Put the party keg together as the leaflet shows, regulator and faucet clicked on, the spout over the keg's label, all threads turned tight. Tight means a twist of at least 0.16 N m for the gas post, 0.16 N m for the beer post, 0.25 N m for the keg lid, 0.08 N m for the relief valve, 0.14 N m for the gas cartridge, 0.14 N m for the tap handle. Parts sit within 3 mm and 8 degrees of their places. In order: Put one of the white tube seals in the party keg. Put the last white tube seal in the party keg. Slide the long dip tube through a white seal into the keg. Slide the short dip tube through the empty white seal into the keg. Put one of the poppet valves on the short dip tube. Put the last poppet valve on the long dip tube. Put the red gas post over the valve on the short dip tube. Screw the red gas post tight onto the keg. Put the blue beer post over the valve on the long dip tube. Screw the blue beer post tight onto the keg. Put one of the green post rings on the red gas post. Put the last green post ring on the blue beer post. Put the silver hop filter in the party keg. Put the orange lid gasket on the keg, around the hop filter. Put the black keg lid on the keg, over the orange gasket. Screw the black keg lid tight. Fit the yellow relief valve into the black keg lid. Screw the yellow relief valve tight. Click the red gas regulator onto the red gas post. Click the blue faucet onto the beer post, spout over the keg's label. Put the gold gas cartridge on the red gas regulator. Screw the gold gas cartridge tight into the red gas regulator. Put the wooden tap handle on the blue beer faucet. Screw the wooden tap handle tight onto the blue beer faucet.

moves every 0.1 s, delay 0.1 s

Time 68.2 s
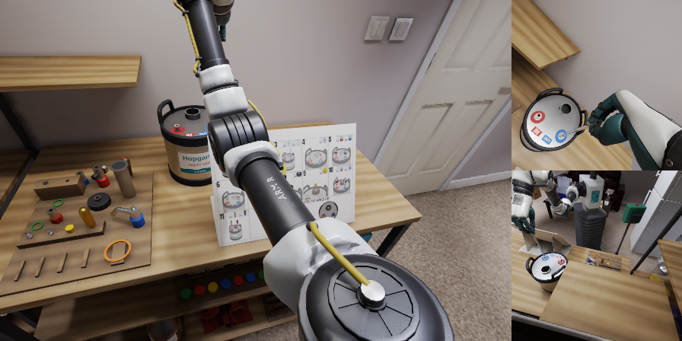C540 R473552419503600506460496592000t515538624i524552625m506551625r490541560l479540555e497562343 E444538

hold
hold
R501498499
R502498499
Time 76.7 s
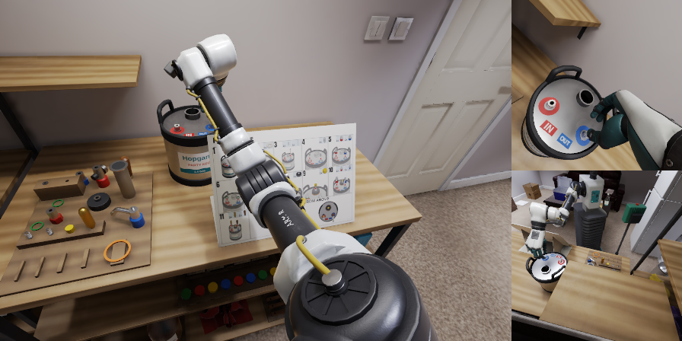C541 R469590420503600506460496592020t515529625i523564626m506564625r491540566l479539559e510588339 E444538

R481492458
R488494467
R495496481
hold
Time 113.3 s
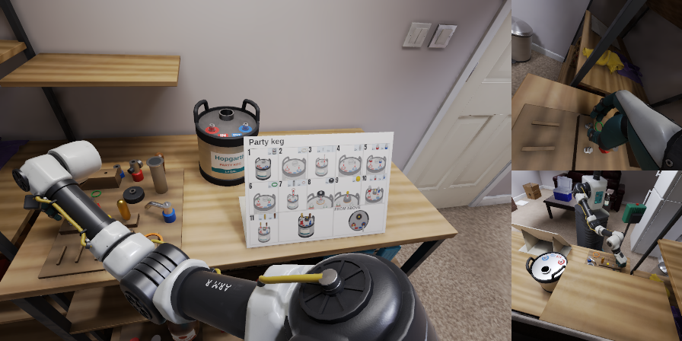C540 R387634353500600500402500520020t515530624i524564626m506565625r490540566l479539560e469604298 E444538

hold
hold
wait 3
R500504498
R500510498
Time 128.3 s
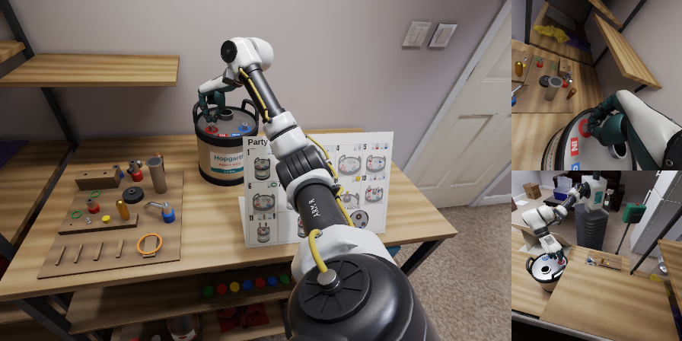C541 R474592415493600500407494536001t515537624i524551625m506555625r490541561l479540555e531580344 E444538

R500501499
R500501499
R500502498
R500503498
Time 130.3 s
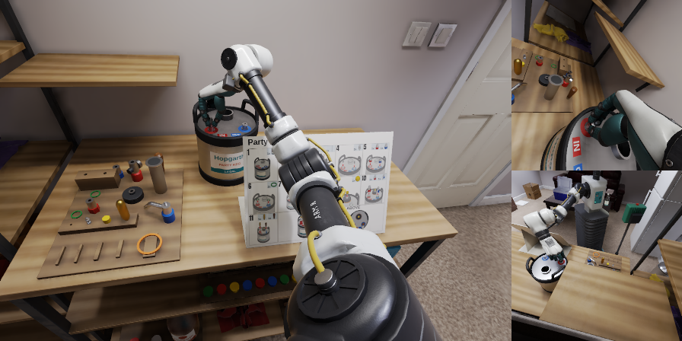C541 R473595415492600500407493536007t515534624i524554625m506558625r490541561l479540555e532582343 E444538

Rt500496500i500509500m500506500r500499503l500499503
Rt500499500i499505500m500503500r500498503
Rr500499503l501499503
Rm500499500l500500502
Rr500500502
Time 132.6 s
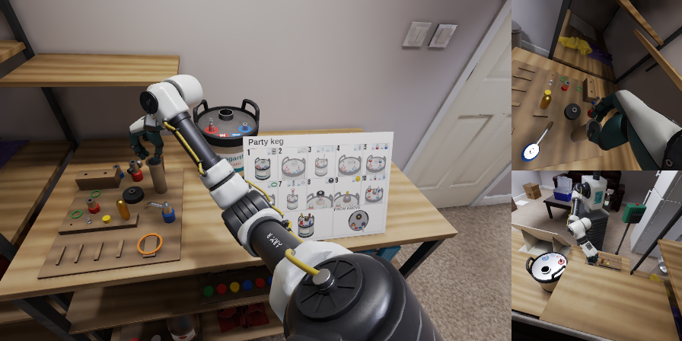C540 R433609384497600500403497526020t515529624i523564625m506564625r490540566l479539560e505601330 E444538

R455522463500496498500
R455522462501497498500
R456522463501498499500
R456523462
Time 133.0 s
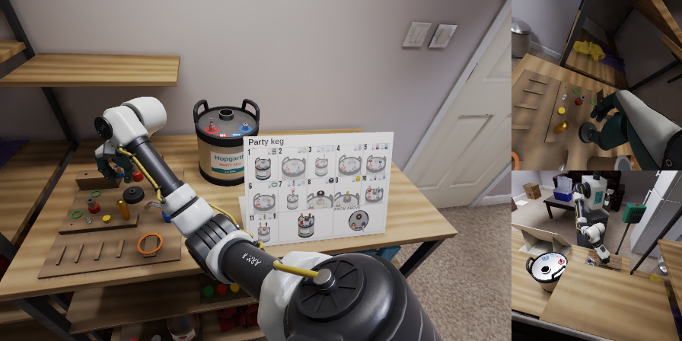C540 R416618370499600500402500521020t515529624i523564625m506564625r490540566l479539560e489607318 E444538

R458523464
R463524468
R471523475
R483522484
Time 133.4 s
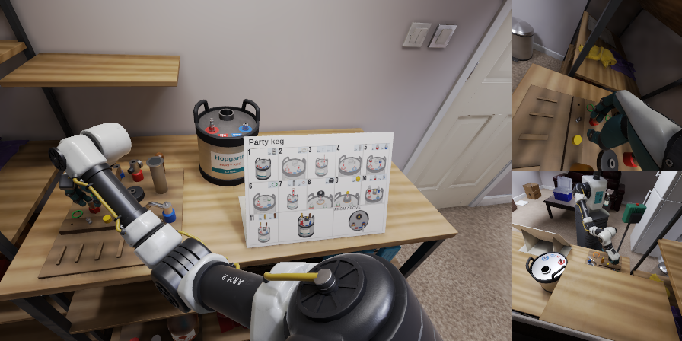C540 R401628358500600500402500520020t515529624i523564625m506564625r490540566l479539560e478609304 E444538

R493519493
R500511498
hold
R501498499
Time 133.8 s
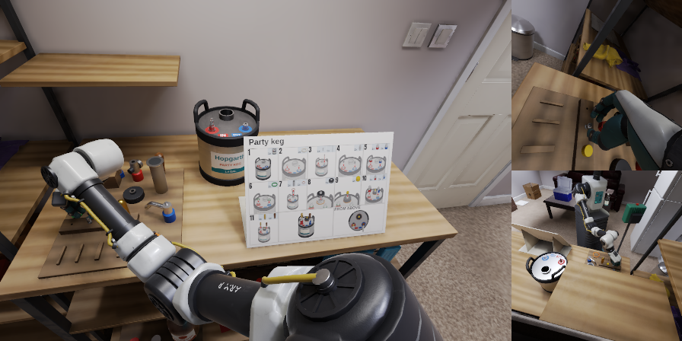C540 R398634355500600500402500520020t515529624i523564625m506564625r490540566l479539560e476610300 E444538

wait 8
R500498500
hold
hold
hold
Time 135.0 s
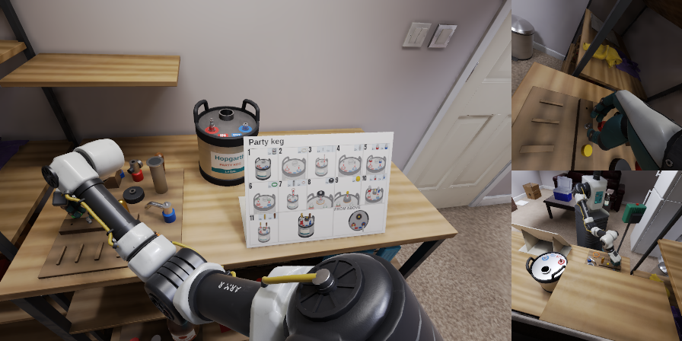C540 R398634355500600500402500520020t515529624i523564625m506564625r490540566l479539560e476610300 E444538

R500505499
R500510499
R500514499
R500511499
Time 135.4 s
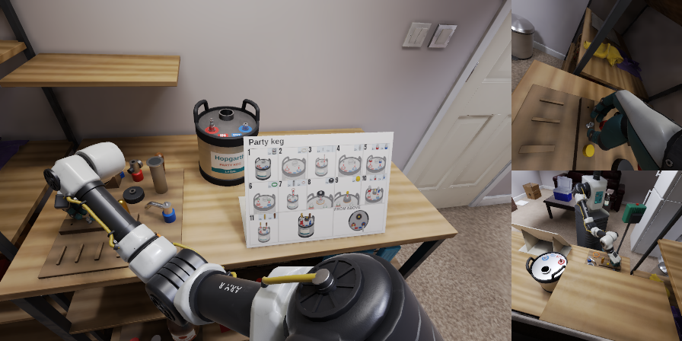C540 R398637355500600500402500520020t515529624i523564625m506564625r490540566l479539560e477611300 E444538

R500507498
hold
hold
R501498499t500505500i500495500m500496500
hold
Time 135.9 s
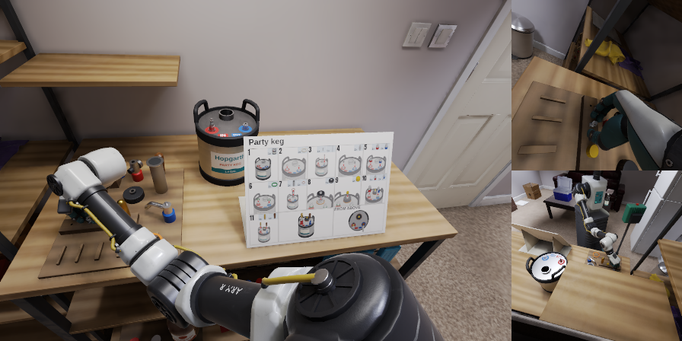C540 R398640355500600500402500520020t515529624i523564625m506564625r490540566l479539560e477611299 E444538

Rt500505500i500495500m500496500
Rt500505500i500495500m500495500
Ri500495500
Rt500504500i500495500m500495500
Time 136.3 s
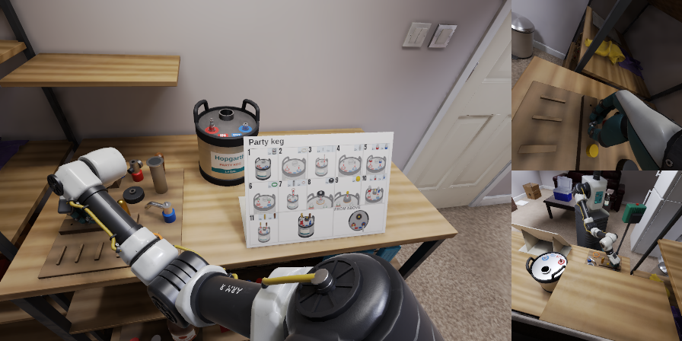C540 R398640355500600500402500520009t515535624i524559626m506559625r490540566l479539560e477611299 E444538

Rt500501500i500497500m500495500
Rt500500499i500500499m500495500
Rt500502499i500497499m500499500
Rt500507498i499496499m500500499r500501499l500500499
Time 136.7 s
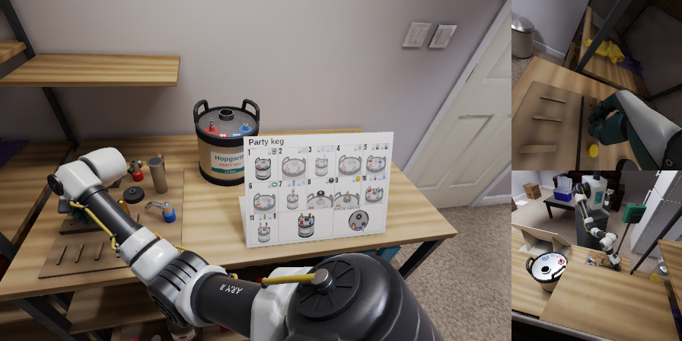C540 R398640355500600500402500520004t515536625i524556626m506554625r490540566l479539560e477611300 E444538

Rr500500497l501500497
hold
Rt501504499m500499499r500500497
Rm500498499l500501498
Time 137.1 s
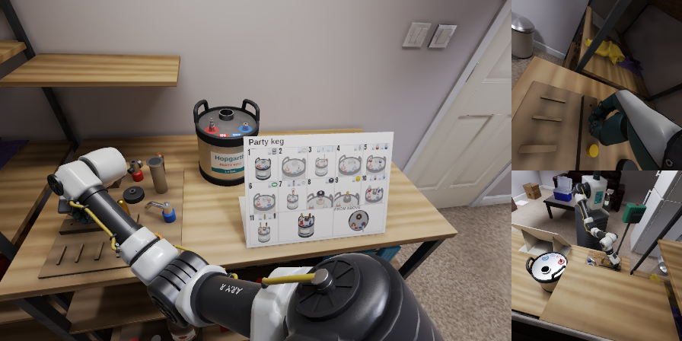C540 R398640355500600500402500520002t515538624i524555626m506555625r490540564l479539558e477611300 E444538

Rr500501498
hold
R500492499
R500481499
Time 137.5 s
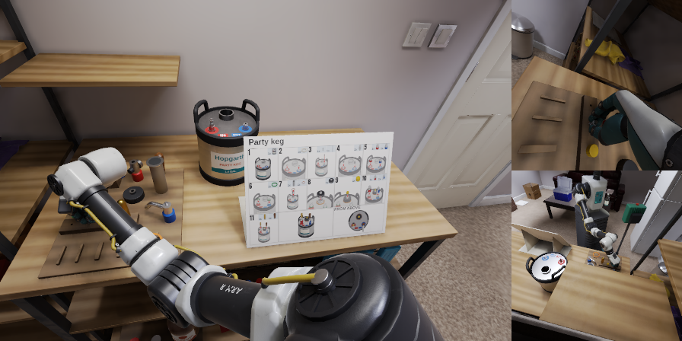C540 R398640355500600500402500520002t515537624i524555626m506554625r490541561l479540556e477611300 E444538

R505471502
R513467507
R525467514
R535466521
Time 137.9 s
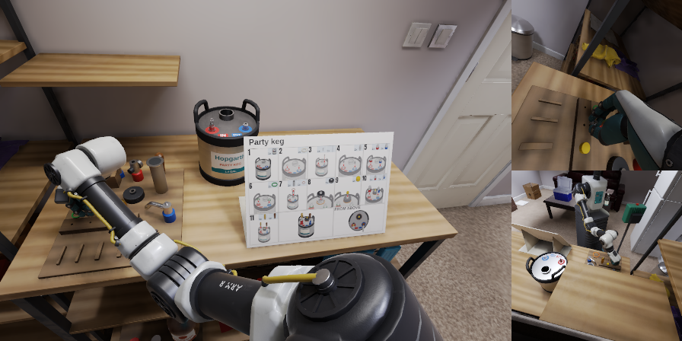C540 R400632357500600500402500520002t515537624i524555626m506554625r490541561l479540556e477610302 E444538

R543468526
R547469528
R548471528
R548471529
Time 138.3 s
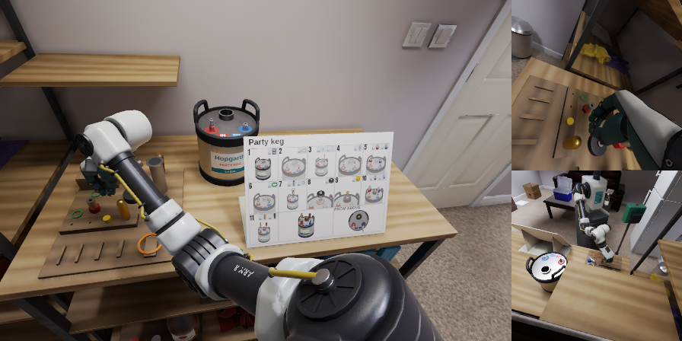C540 R414620366499600500402499520002t515537624i524555626m506554625r490541561l479540556e486609312 E444538

R547473529
R548474529
R549474529
R549474529
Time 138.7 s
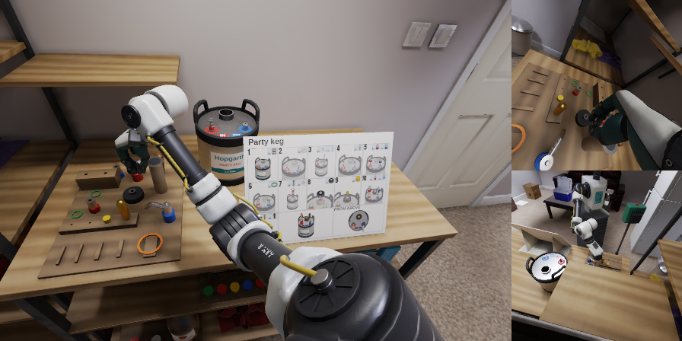C540 R432610378500600500402499520002t515537624i524555626m506554625r490541561l479540556e502605326 E444538

R549475530
R548476530
R548476530
R549476530
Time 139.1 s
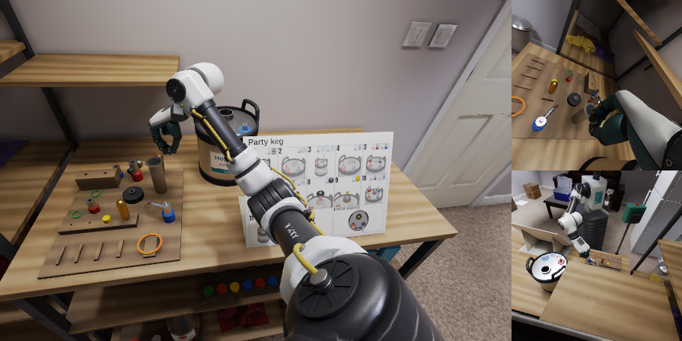C540 R451601390500600500402500520002t515537624i524555626m506554625r490541561l479540556e520595337 E444538

R550476530
R550477530
R549478530
R549479530
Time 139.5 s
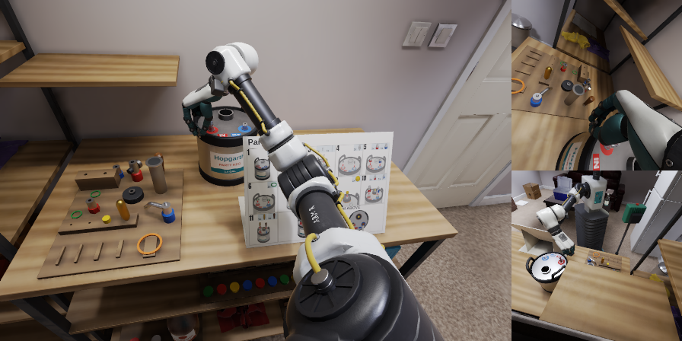C540 R470593402500600500402500520002t515537624i524555626m506554625r490541561l479540556e534583342 E444538

R549481529
R549483529
R544489526
R535496521
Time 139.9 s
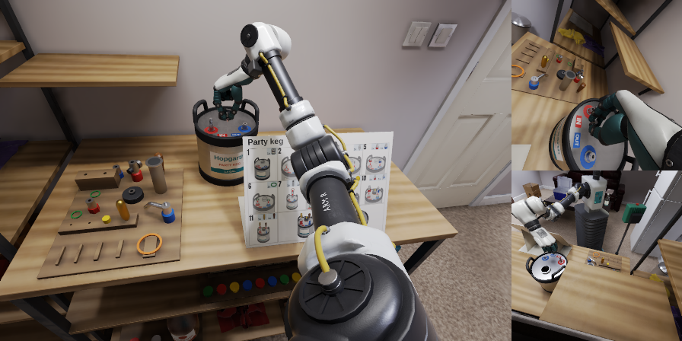C541 R488586414499600500402499520002t515537624i524555626m506554625r490541561l479540556e537573345 E444538

R522505512
R511511505
R504512500
Rt502504499i499495498m500499500l500500499
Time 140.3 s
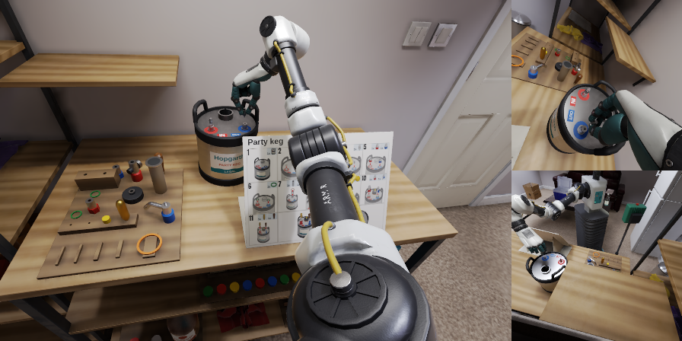C541 R498587421499600500402499520002t515537624i524555626m506554625r490541561l479540556e535569346 E444538

hold
R500498497
hold
R500498497500499500500
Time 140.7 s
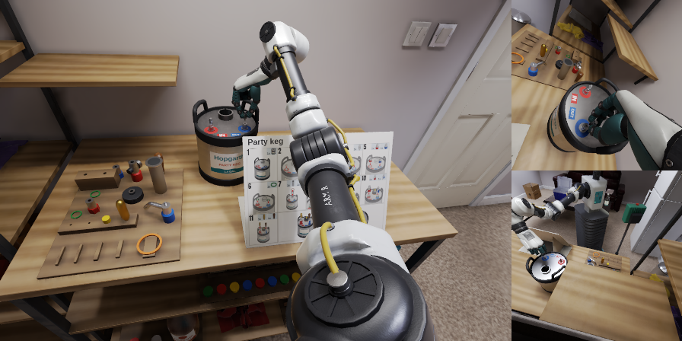C541 R498589421500600500402500520002t515537624i524555626m506554625r490541561l479540555e536570346 E444538

hold
hold
hold
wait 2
R501499496
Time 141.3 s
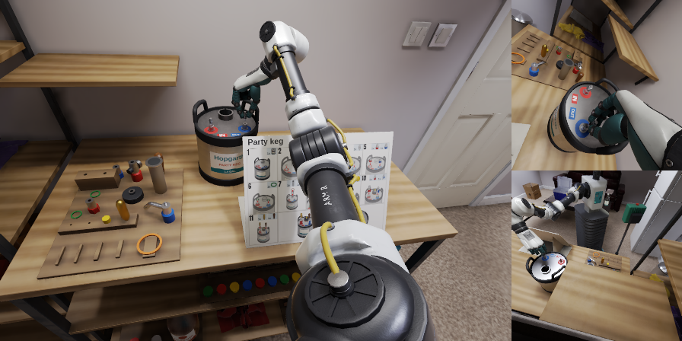C541 R498589421500600500402500519002t515537624i524555626m506554625r490541561l479540555e535570346 E444538

hold
hold
hold
hold
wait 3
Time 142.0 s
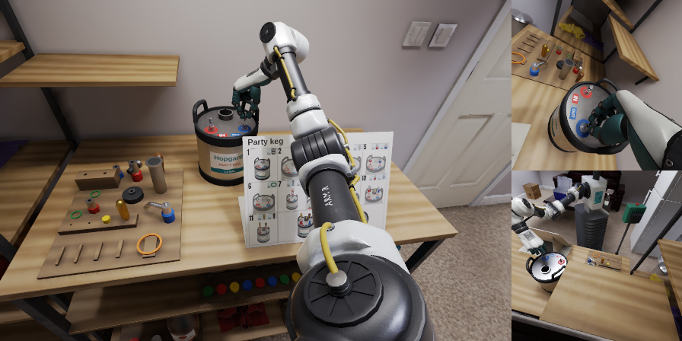C541 R498590421500600500402500519002t515537624i524555626m506554625r490541561l479540555e536570346 E444538

R500500498
R500502498
R500503498
R501503498t500504499i499496499
R501503498
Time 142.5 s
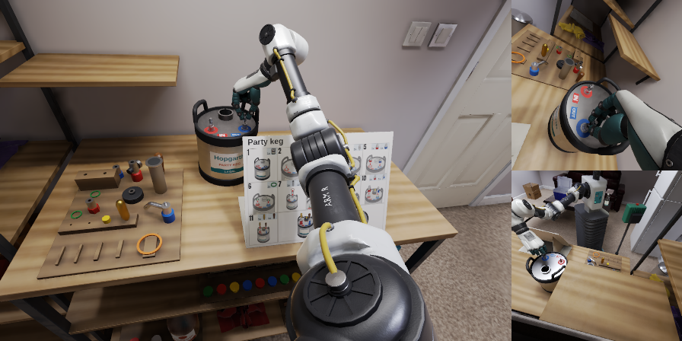C541 R498591421500600500402500519002t515537624i524555626m506554625r490541561l479540555e536571346 E444538

R501503497
R500503497
R500503497
R500504497
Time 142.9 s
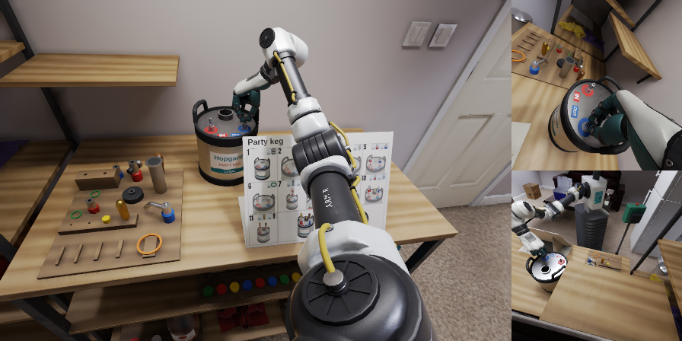C541 R498593421500600500402500519002t515537624i524555626m506554625r490541561l479540555e537571345 E444538

R501503498
hold
R500499498
R500498498
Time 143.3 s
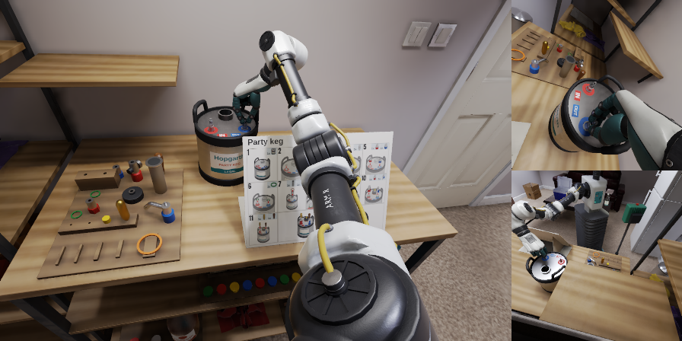C540 R498594421500600500402500519002t515537624i524555626m506554625r490541561l479540555e538572345 E444538

hold
hold
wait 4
R500499497t501502499i500498499
Rt500501500i500499500
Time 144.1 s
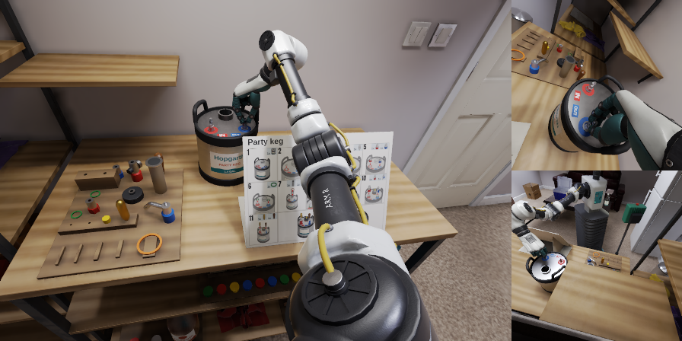C541 R498594421500600500402500519002t515537624i524554626m506554625r490541561l479540555e537572345 E444538

Rt500498500i500502500m500502500
Rt500496500i500504500m500505500
Rt500493500i500509499m500509500r500500501l500500501
Ri499508499r500500502l500500502
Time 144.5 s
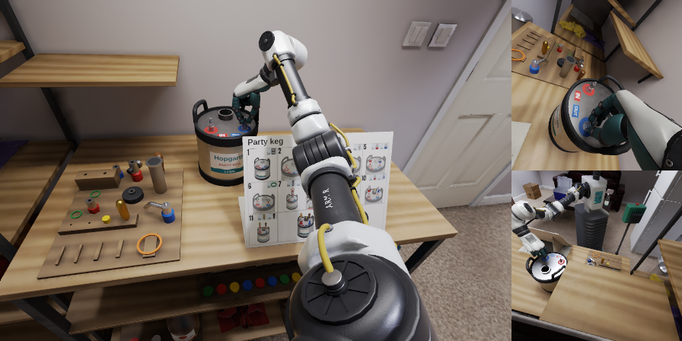C541 R498594421500600500402500519006t515535624i524556626m506556625r490541561l479540555e538572345 E444538

Rt500498500i500505500
Ri500501500r500500502l500500502
Rr500500502l500500502
Ri500499500
Rr500500502
Rl500500501
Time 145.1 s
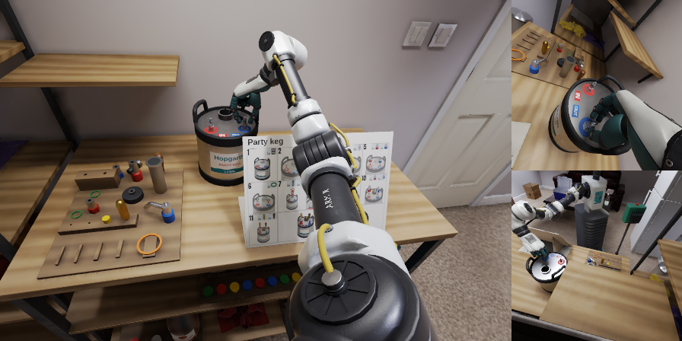C541 R498594421500600500402500519017t515531624i524563625m506563625r490541565l478540558e538572345 E444538

hold
R500496497l501499501
R500488497
R500478496t500495500i500505500m500505500
R495475493i500506500
R488479489t500495500
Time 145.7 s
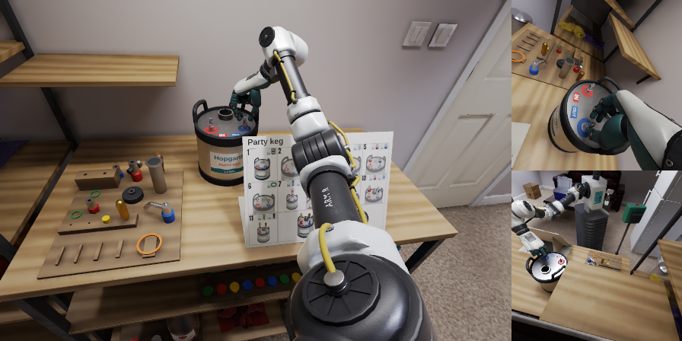C541 R498591421500600500402500519018t515530624i524563625m506564625r491541566l479539559e536571346 E444538

R475489480
R463498471
R454507466
R452512466
